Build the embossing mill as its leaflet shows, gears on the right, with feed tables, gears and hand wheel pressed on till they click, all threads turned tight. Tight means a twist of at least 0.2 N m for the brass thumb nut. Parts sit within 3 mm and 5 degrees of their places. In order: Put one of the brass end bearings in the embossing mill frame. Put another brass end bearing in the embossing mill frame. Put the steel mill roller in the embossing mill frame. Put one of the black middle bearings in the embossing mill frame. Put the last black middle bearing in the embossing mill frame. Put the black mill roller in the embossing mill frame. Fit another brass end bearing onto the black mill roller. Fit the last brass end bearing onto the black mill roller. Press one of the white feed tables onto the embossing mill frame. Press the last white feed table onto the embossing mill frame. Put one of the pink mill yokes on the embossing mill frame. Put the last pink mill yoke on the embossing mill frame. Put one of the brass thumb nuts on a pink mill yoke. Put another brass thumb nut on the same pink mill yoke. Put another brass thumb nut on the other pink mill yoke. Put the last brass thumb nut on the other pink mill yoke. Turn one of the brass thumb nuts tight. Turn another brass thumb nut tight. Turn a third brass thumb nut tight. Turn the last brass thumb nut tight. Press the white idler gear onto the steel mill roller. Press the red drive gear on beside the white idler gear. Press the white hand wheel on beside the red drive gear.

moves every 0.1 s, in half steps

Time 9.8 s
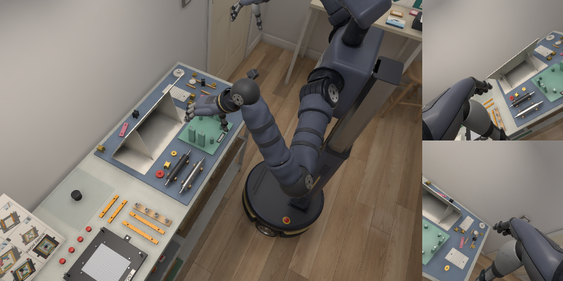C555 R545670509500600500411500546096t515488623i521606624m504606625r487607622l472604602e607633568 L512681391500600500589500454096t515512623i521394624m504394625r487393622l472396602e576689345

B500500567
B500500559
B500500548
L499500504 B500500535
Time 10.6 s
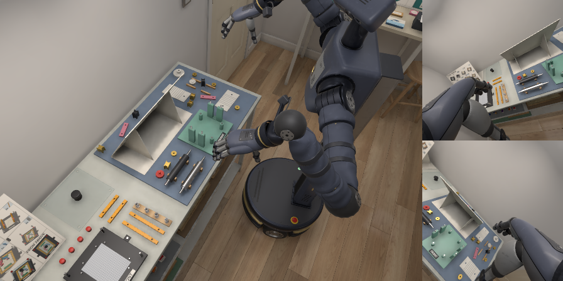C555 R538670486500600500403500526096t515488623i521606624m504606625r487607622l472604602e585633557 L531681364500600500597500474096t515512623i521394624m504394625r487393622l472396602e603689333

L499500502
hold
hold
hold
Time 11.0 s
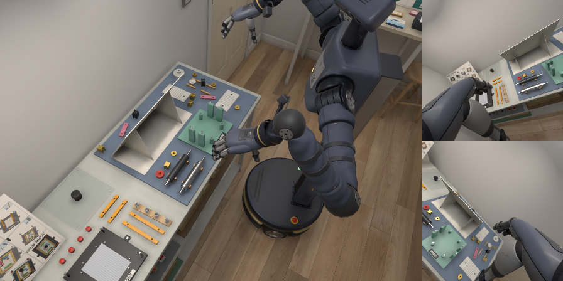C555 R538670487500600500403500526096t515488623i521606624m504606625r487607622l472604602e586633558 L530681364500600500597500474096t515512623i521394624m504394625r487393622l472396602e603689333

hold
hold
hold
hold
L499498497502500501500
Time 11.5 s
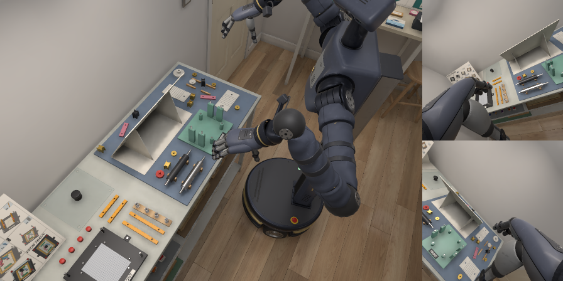C555 R538670487500600500403500526096t515488623i521606624m504606625r487607622l472604602e586633558 L530681364500600500597500474096t515512623i521394624m504394625r487393622l472396602e603689333

L496496494503498504500
L495496493503498504500
L495496491505498504500e496510503
L495494491505500504500e492516503
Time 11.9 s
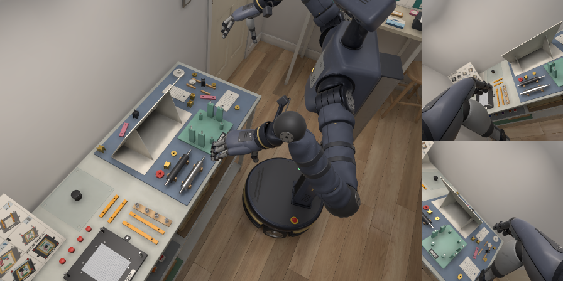C555 R538670487500600500403500526096t515488623i521606624m504606625r487607622l472604602e586633558 L529680363498600503597503475096t515512623i521394624m504394625r487393622l472396602e603690333

L494492488506500505500
L493494488506498505500
L491492487508498506500e496512503
L489492486510498507500e491520505
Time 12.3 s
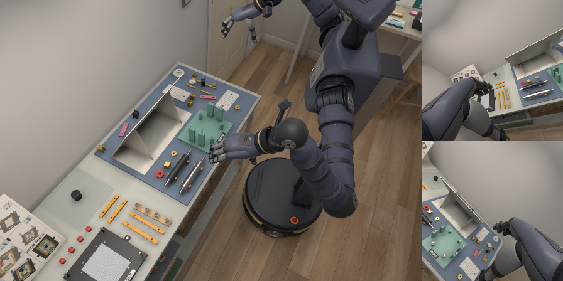C555 R538670487500600500403500526096t515488623i521606624m504606625r487607622l472604602e586633558 L527679360494600508597508476096t515512623i521394624m504394625r487393622l472396602e602693333

L487490485509498509500e491518505
L485492484509498509500e488520506
L485490486509498509500e486520507
L483490485511498510500e486518507
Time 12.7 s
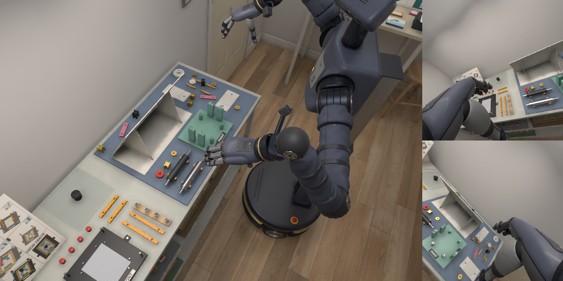C555 R538670487500600500403500526096t515488623i521606624m504606625r487607622l472604602e586633558 L524677357487598515596516478096t515512623i521394624m504394625r487393622l472396602e599697335

L483490485513500511500e483518507
L480490486513500511500e480520508
L477488487513500511500e475518510
L476488491512502512500e475514510
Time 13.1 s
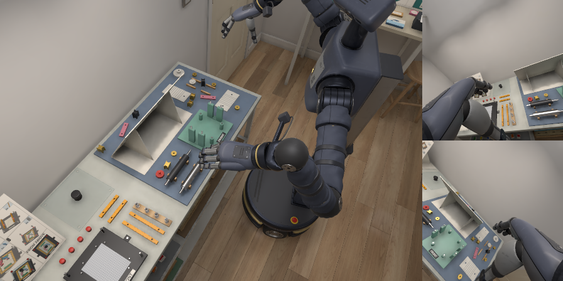C555 R538670487500600500403500526096t515488623i521606624m504606625r487607622l472604602e586633558 L520675355481595523595524480096t515512623i521394624m504394625r487393622l472396602e595701336

L473486492512502512500e472516513
L472484493512502512500e466516515
L470482497512504512500e464510514
L467480500512504512500e464508516
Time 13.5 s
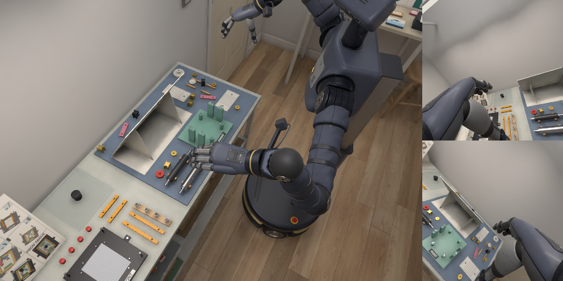C555 R538670487500600500403500526096t515488623i521606624m504606625r487607622l472604602e586633558 L513671354472590533592535481096t515512623i521394624m504394625r487393622l472396602e588703339

L465478503509504513500e461504517
L464476505509504513500e457504520
L462476511513504511500e455500521
L456480517514506507500e453500524
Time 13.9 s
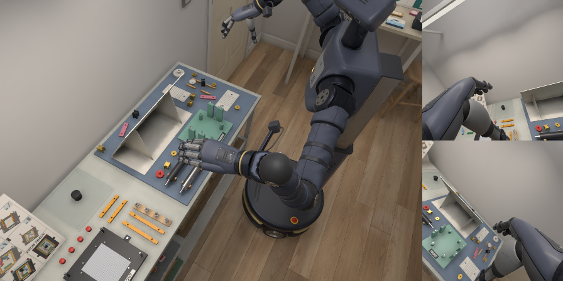C555 R538670487500600500403500526096t515488623i521606624m504606625r487607622l472604602e586633558 L505665355466585541588544481096t515512623i521394624m504394625r487393622l472396602e579704343

L445496527518506500500e446500530
L429518546522506486500e439504540
L413542571527506471500e432506550
L405564601529506458500e427508560
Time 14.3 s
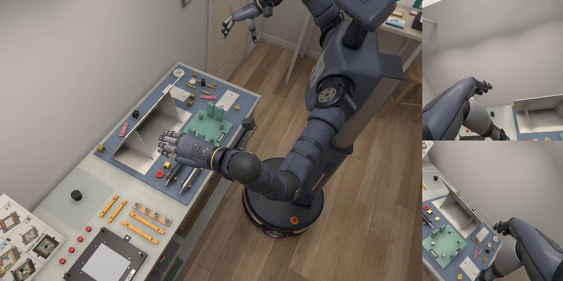C555 R538670487500600500403500526096t515488623i521606624m504606625r487607622l472604602e586633557 L491669365477580556591538484096t515512623i521394624m504394625r487393622l472396602e566704351

L407578626526506450500e427510569
L416582644520504445500e425504577
L428578656512504442500e432494578
L442570663505502443500
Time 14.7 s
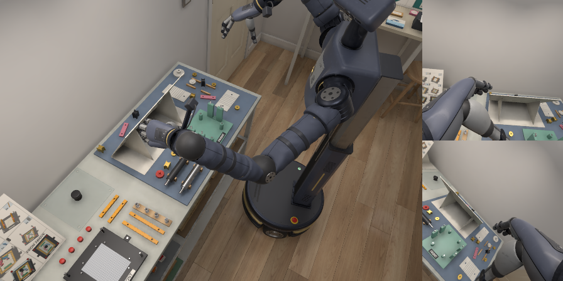C555 R538670487500600500403500526096t515488623i521606624m504606625r487607622l472604602e586633557 L474685395511573567598502482096t515512623i521394624m504394625r487393622l472396602e551704367

L456560661496498447500
L469552658487496452500e449476584
L480542650480494457500e454466582
L489534639476492462500e461460581
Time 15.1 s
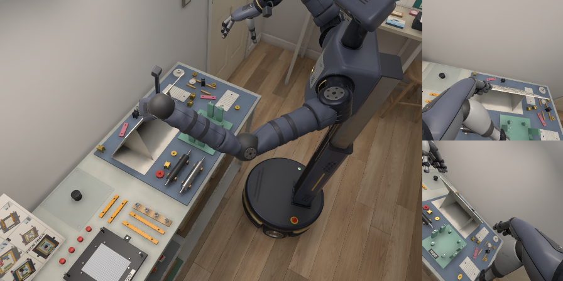C555 R538670487500600500403500526096t515488623i521606624m504606625r487607622l472604602e586633557 L467696428536569563593465486096t515512623i521394624m504394625r487393622l472396602e539698385

L496526629473490469500e467456579
L500518615469488476500e474454578
L502512598467484482500e483454574
L504506584466482488500e486454571
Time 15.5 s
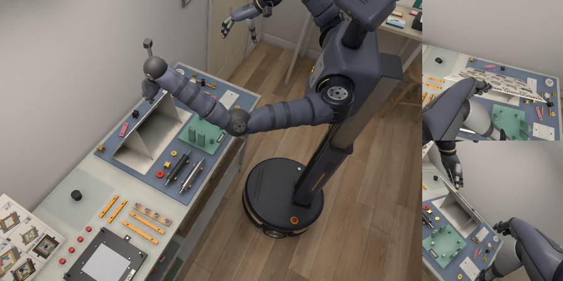C555 R538670487500600500403500526096t515488623i521606624m504606625r487607622l472604602e586633557 L467701453545574550584446504096t515512623i521394624m504394625r487393622l472396602e533688402

L506500571466482493500e492454567
L504494562468482498500e494454564
L503490550468480502500e498452559
L503486541471478506500e503458550
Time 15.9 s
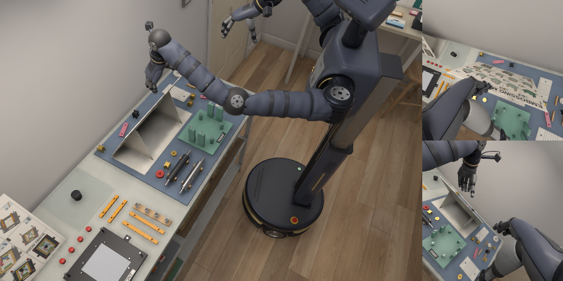C555 R538670487500600500403500526096t515488623i521606624m504606625r487607622l472604602e586632558 L468701466541583537580448529096t515512623i521394624m504394625r487393622l472396602e532678416

L502482532472480507500e507464550
L500480524476482508500e507464545
L499478520478482509500e510466540
L499478515480484510500e510468534
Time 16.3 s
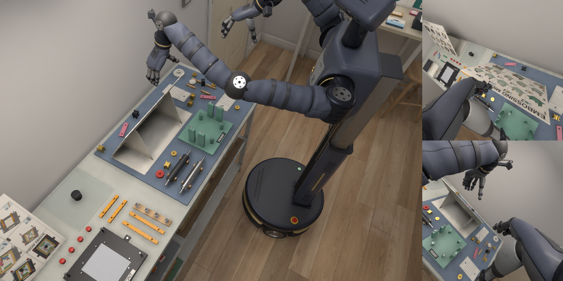C555 R538670487500600500403500526096t515488623i521606624m504606625r487607622l472604602e586633557 L467697471531591526577460549096t515512623i521394624m504394625r487393622l472396602e533670426

L499480511483486512500
L498482508486488511500
L499484506489490508500
L500486504493492505500
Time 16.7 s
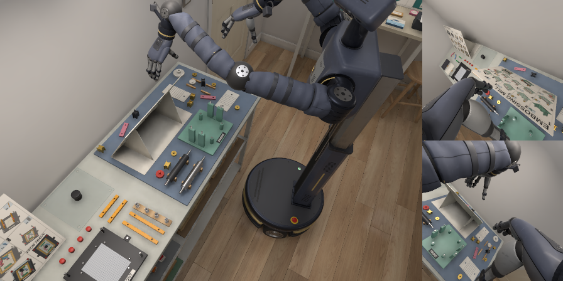C555 R538670487500600500403500526096t515488623i521606624m504606625r487607622l472604602e586633558 L467693473522596519574471560096t515512623i521394624m504394625r487393622l472396602e535666431

L501490503496494505500
hold
hold
hold
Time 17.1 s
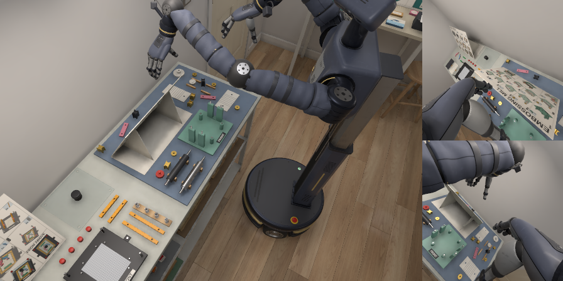C555 R538670487500600500403500526096t515488623i521606624m504606625r487607622l472604602e586633558 L467692473520597517573474563096t515512623i521394624m504394625r487393622l472396602e535665432

L503502499499506502500t500494501i500506501m500507500r500507500l500505503
L510504498498514504500t500489501i500512501m500512500r500512500l500509505
L517508497498524504500t500488501i500513501m500512500r500512500l500509504
L521512497497530505500t500487500i500511500m500512500r500512500l501510504e489520444
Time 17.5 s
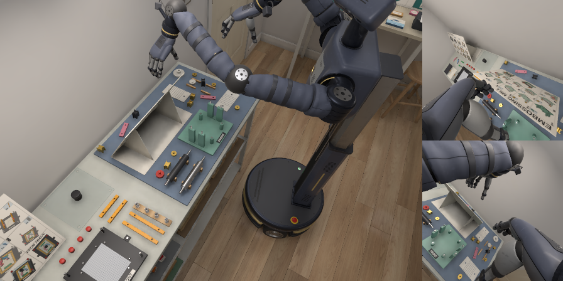C555 R538670487500600500403500526096t515488623i521606624m504606625r487607622l472604602e586633558 L468693473519597514580476555081t515502624i521406626m504405625r488404622l472404607e534668427

L526516497497534505500t500488500i500511500m500512500r500512500l501508503e492526443
L530518497497536505500t500488500i500511500m500512500r500512500l500514502e494532444
L530522497497536507500t500488500i500511500m500512500r500512500l500514501e495532446
L530524497498536508500t500489500i500512500m500512500r500512500e496530447
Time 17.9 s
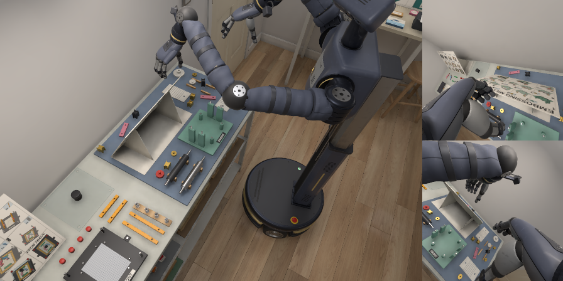C555 R538670487500600500403500526096t515488623i521606624m504606625r487607622l472604602e586633557 L474697472516598507592482534052t515487624i521420626m504420625r488419622l472420610e532674415

L532530498499536506500t500491500i500505500m500505500r500505500l500502499e500530445
Re500498500 L533536496497536505500t500498500i500505500m500505500r500505500l500503500
L538550494497536505500t500498500l500503500
L542568491497534505500t500497499i500504499e509550444
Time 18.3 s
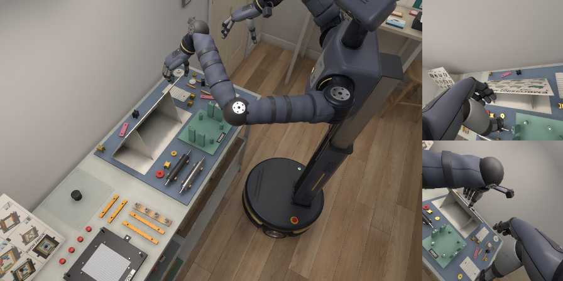C555 R538670487500600500403500526096t515488623i521606624m504606625r487607622l472604602e586633558 L480704471513599502599487511038t515480624i521427626m504427625r488427622l472424609e533683404

L539578492499526506500t501487497i500508498m500504499e512546446
L537596496500520504500t500498500i500502500m500501500e514554456
L532602507501514503500t500502501i500498501e514554471
L528602520502512501500m500498500e511552492
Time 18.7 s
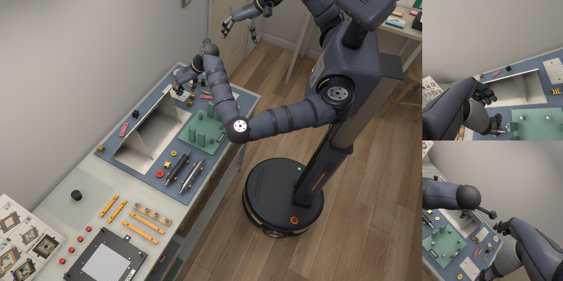C555 R538670487500600500403500526096t515488623i521606624m504606625r487607622l472604602e586633558 L489724470509600499599491492030t515475624i521431625m504430625r488428622l472426609e535694394

L523598535500510500500m500499500e508546506
L521596545499512502500i500499500
L517592552501512503500
L516590559501510503500
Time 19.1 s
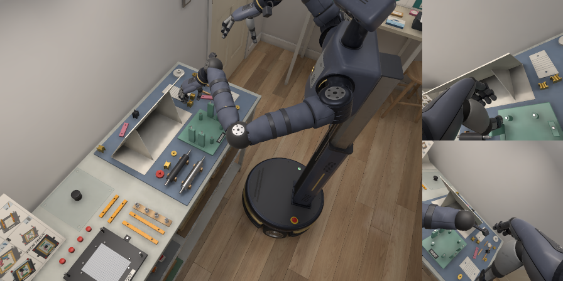C555 R538670487500600500403500526096t515488623i521606624m504606625r487607622l472604602e586633558 L494745479508600498598492483033t515477624i521429626m504429625r488428622l472426609e537704398

L515586561501510503500
L515586562501510503500
L512586563501512503500e510538549
L509586564503514504500e510534553
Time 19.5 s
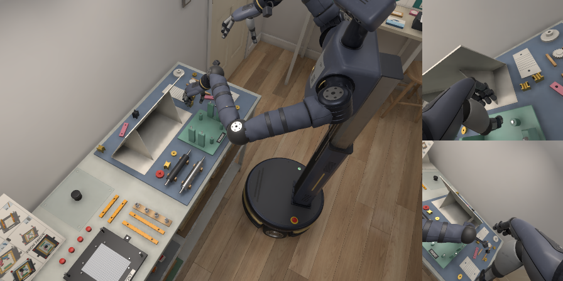C555 R538670487500600500403500526096t515488623i521606624m504606625r487607622l472604602e586633557 L497764492506600498597493475034t515477624i521429626m504429625r488428622l472426609e539713408

L496580569502516505500e512528559
L483570574502520505500e512522568
L465552574504526506500e510510571
L453536566503528508500
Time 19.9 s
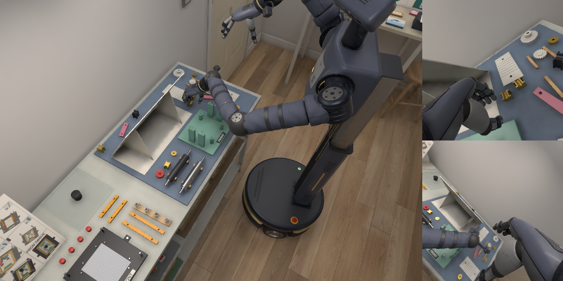C555 R538670487500600500403500526096t515488623i521606624m504606625r487607622l472604602e586633557 L493779508503600499592497461034t515477624i521429626m504429625r488428622l472426609e541717423

L461528545502520505500
L478528523503512504500
L490516506
hold
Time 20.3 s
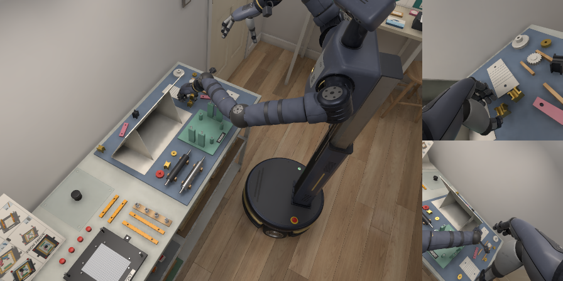C555 R538670487500600500403500526096t515488623i521606624m504606625r487607622l472604602e586633558 L488785514501600500587499451034t515477624i521429626m504429625r488428622l472426609e543718431

hold
hold
L500500500
hold
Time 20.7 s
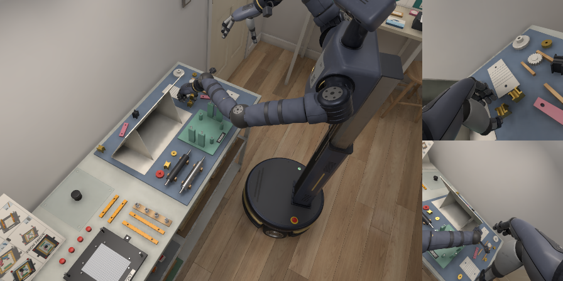C555 R538670487500600500403500526096t515488623i521606624m504606625r487607622l472604602e586633558 L487784514500600500587500451034t515477624i521429626m504429625r488428622l472426609e543718431

L500508500
L499522502
L498532504500498500500
L499532502
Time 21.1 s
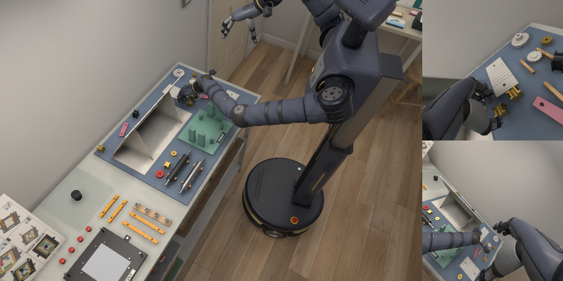C555 R538670487500600500403500526096t515488623i521606624m504606625r487607622l472604602e586633558 L487788514500600500587500451034t515477624i521429626m504429625r488428622l472426609e544719433

L501524503
L500512500
hold
hold
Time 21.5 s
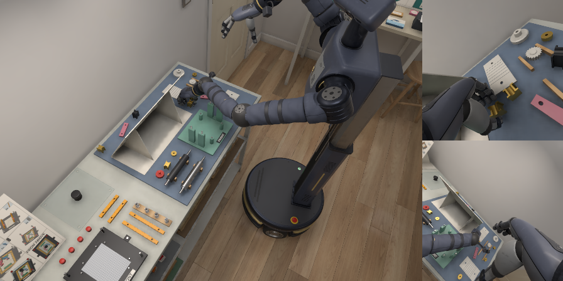C555 R538670487500600500403500526096t515488623i521606624m504606625r487607622l472604602e586633558 L487792515500600500588500452034t515477624i521429626m504429625r488428622l472426609e545721435

Lt500496500i500505500m500504500r500504500l500504500
Lt500495500i500506500m500505500r500505500l500505500
Lt500495500i500506500m500505500r500505500
Lt499500500i500506500m500505500r500505500l500505500
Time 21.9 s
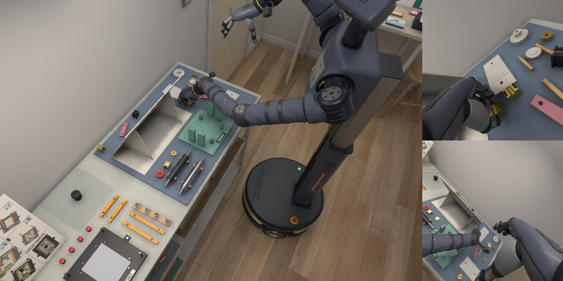C555 R538670487500600500403500526096t515488623i521606624m504606625r487607622l472604602e586633558 L487792515500600500588500452024t515473625i521435626m504434625r488433622l472431609e545721434

Lt500501500i500506500m500505500r500505500l500505500
Li500506500m500505500r500505500l500506500
Li500506500m500505500r500505500l500506500
Li500501500m500505500r500505500l500506500
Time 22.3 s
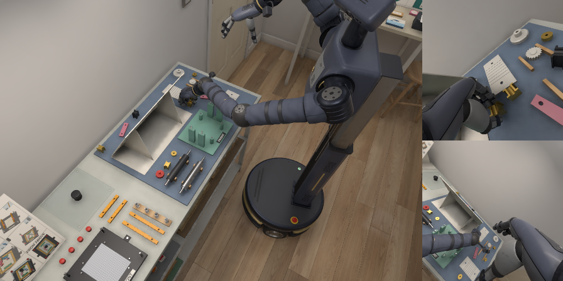C555 R538670487500600500403500526096t515488623i521606624m504606625r487607622l472604602e586633558 L487792515500600500588500452019t515475625i521441626m504440625r488440622l472438609e545721434

Lm500505500r500505500l500506500
Lt500497500i500501499m500501500r500506500l500507500
Lt500492499i500506499m500500499r500506500
Lt501488497i500508498m500501498
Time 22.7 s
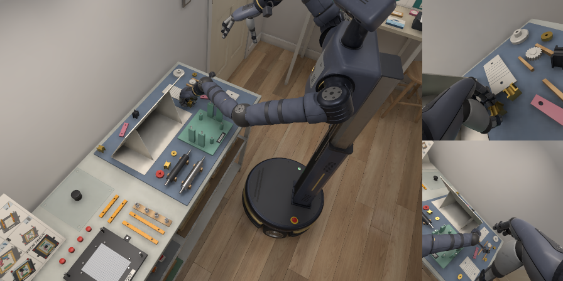C555 R538670487500600500403500526096t515488623i521606624m504606625r487607622l472604602e586633558 L487792515500600500588500452018t515474625i521442626m504441625r488447622l472446610e545721434

Lt501486496i499508497m500503498
hold
Lt501488497i499508497m500504499
hold
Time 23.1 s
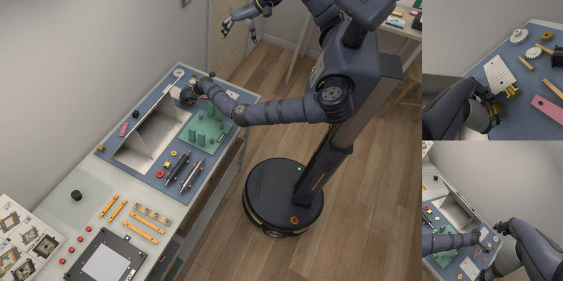C555 R538670487500600500403500526096t515488623i521606624m504606625r487607622l472604602e586633558 L487792515500600500588500452017t515473624i521442626m504441625r488448622l472446609e545721434

hold
L504480497500502500500
L505464494500506500500
L511456477500518500500
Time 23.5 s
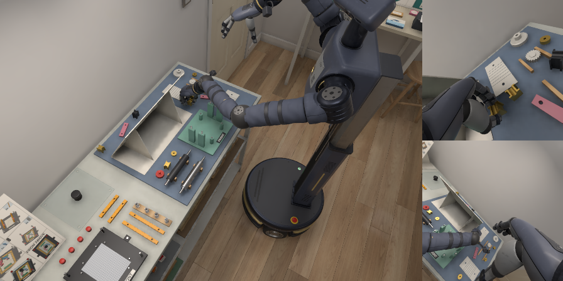C555 R538670487500600500403500526096t515488623i521606624m504606625r487607622l472604602e586633558 L488787514500600500586500449017t515473624i521442626m504441625r488448622l472446609e544720432

L523460462500530500500e477482423
L528464451500536500500e479480415
L530468450500538500500e484480417
L530468452501538498500e489478421
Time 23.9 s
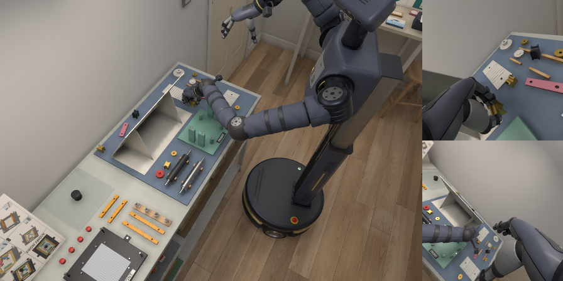C555 R538670487500600500403500526096t515488623i521606624m504606625r487607622l472604602e586633558 L494780504499600500570501428016t515473624i521442626m504441625r488448622l472446609e540716415

L530468452501538498500e492474428
L530466452500540500500
L528468451500540500500
L526470450501538498500
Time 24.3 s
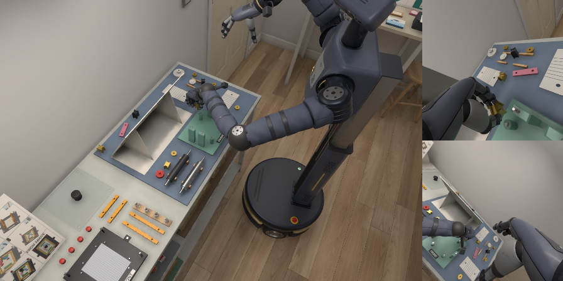C555 R538670487500600500403500526096t515488623i521606624m504606625r487607622l472604602e586633558 L500773494499600500547501412016t515473624i521442626m504441625r488448622l472446609e539711400

L522470449501538498500
L518470449501540498500
L515470450501540498500
L512472448500538500500
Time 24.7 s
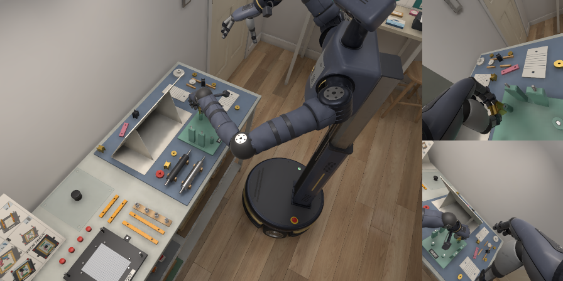C555 R538670487500600500403500526096t515488623i521606624m504606625r487607622l472604602e586633558 L504767483499600501520501402016t515473624i521442626m504441625r488448622l472446609e540706389

L508474446500538500500
L502476445501540498500
L495478445499540497500
L490480442498538499500
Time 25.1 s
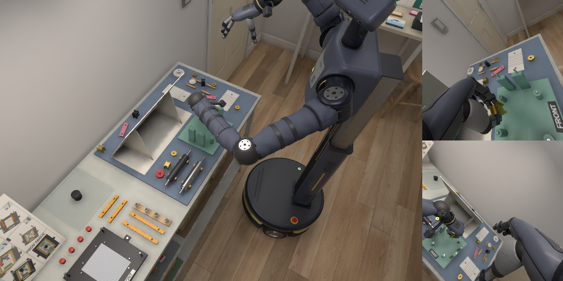C555 R538670487500600500403500526096t515488623i521606624m504606625r487607622l472604602e586633558 L504762471500600501492501400016t515473624i521442626m504441625r488448622l472446609e542705382

L486480442500538500500
L484482441500538500500
L482484440501538498500
L481486442498536499500
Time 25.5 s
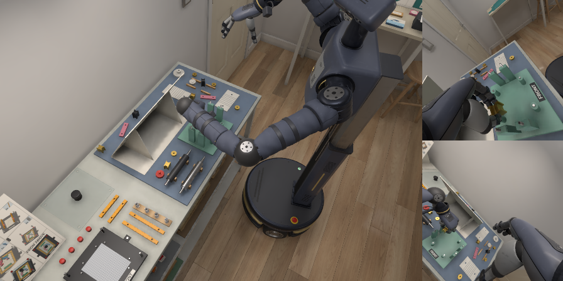C555 R538670487500600500403500526096t515488623i521606624m504606625r487607622l472604602e586633558 L500759458500600502464502407016t515473624i521442626m504441625r488448622l472446609e543704380

L482492449498534499500e491486509
L489510468500524500500
L494526484500512500500
L501522494
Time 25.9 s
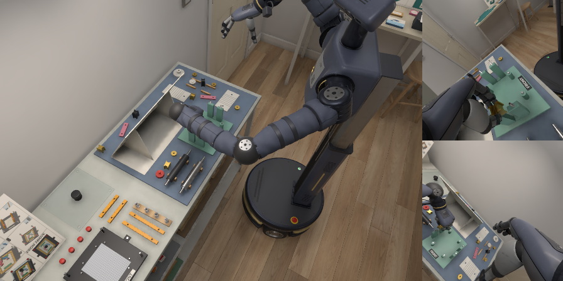C555 R538670487500600500403500526096t515488623i521606624m504606625r487607622l472604602e586633558 L498761452500600502451502413016t515473624i521442626m504441625r488448622l472446609e542703382

hold
hold
hold
Lt500489498i500507498r501497500l500498500
Ll499495501
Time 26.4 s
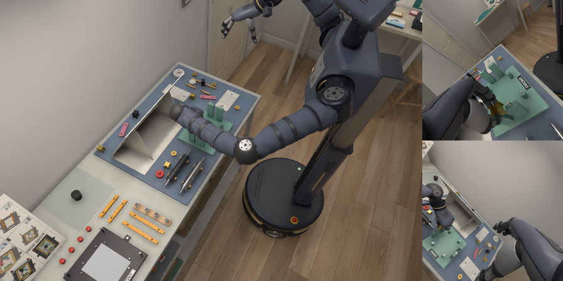C555 R538670487500600500403500526096t515488623i521606624m504606625r487607622l472604602e586633557 L498762452500600501451501413016t515473624i521442626m504441625r488448622l472446609e542704382

hold
Lt501489497r501497500l499495501
Lr501497500l499495501
Lr501497500l499495501
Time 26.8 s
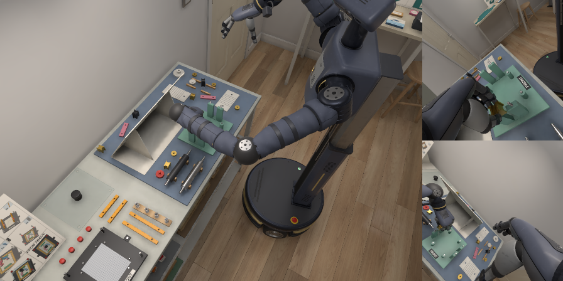C555 R538670487500600500403500526096t515488623i521606624m504606625r487607622l472604602e586633557 L498762452500600501451501413017t515473624i521442626m504441626r489444622l471439611e542704382

Lr500496501l499495501
Lr500496501l500495500
hold
hold
